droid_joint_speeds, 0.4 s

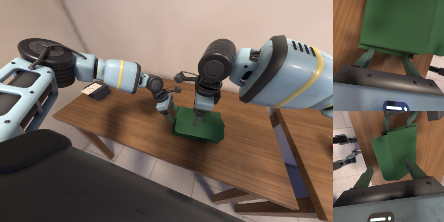R joints 120 13 -87 96 89 -90 -14, 474 14 228, 14 4 -99, 98 12 15, 90. L joints 124 34 -123 91 121 -41 -44, 547 123 86, 6 -46 -88, -99 -13 0, 80. Torso joints 434. Base. Head 20 48. Camera 171 27 543, 63 23 -74, 34 -94 0

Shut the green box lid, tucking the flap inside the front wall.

[-0.14, 0.12, -0.08, 0.63, 0.07, 0.06, 0.51, 0.18, 0.00, 0.00, 0.00, 0.00, 0.00, 0.00, 0.00, 0.27, 0.000, 0.000, 0.000, 0.000, 0.00, 0.00]
